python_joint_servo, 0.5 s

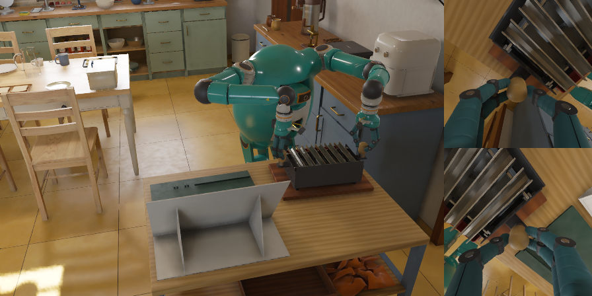R joints 88 81 -65 108 100 -92 108, 443 -296 151, 0 0 -100, 50 -86 0, 23, tips 0 -20 145, 12 20 146, -12 19 146. L joints 103 26 -67 59 -91 97 -108, 558 8 150, 0 0 -100, -96 -28 0, 23, tips 0 20 146, 12 -20 146, -12 -19 146. Torso joints 470. Base. Camera 1475 -1102 940, -76 40 -51, 48 88 -3
right.servo_j([1.531, 1.408, -1.133, 1.893, 1.740, -1.599, 1.888])
right.gripper.move(0.023)
right.move_thumb(0.000, -0.020, 0.145)
right.move_index(0.012, 0.020, 0.146)
right.move_middle(-0.012, 0.019, 0.146)
left.servo_j([1.799, 0.453, -1.170, 1.037, -1.581, 1.700, -1.893])
left.gripper.move(0.023)
left.move_thumb(0.000, 0.020, 0.146)
left.move_index(0.012, -0.020, 0.146)
left.move_middle(-0.012, -0.019, 0.146)
torso.move(0.470)
base.move(0.000, 0.000, 0.000)

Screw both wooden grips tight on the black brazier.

right.servo_j([1.561, 1.405, -1.178, 1.882, 1.747, -1.583, 2.694])
right.gripper.move(0.009)
right.move_thumb(0.000, -0.019, 0.145)
right.move_index(0.012, 0.019, 0.146)
right.move_middle(-0.012, 0.018, 0.146)
left.servo_j([1.797, 0.453, -1.176, 1.030, -1.576, 1.689, -2.722])
left.gripper.move(0.009)
left.move_thumb(0.000, 0.019, 0.145)
left.move_index(0.012, -0.019, 0.146)
left.move_middle(-0.012, -0.018, 0.146)
base.move(0.000, 0.000, -0.001)
